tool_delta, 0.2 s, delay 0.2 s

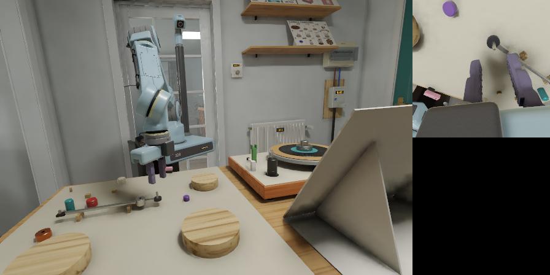R -136 192 497, 0 100 1, -47 0 -88, 31. Base. Camera 287, -1 19 98, 100 5 0

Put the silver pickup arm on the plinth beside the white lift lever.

R479516507500501465500 B500500500
